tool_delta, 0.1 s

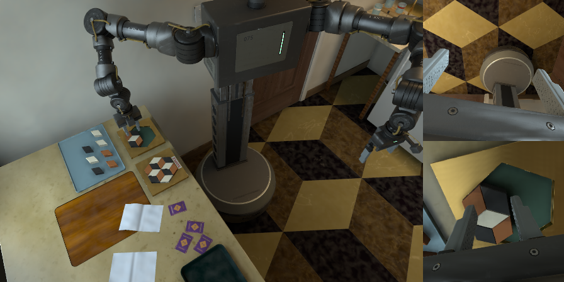R -388 1063 870, 0 100 0, 84 0 54, 44. L 580 903 612, 0 100 0, -94 0 -34, 110. Base. Camera 1108, -2 80 60, 100 2 0

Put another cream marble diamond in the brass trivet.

R495471495500500496500 L500500500 B500500500
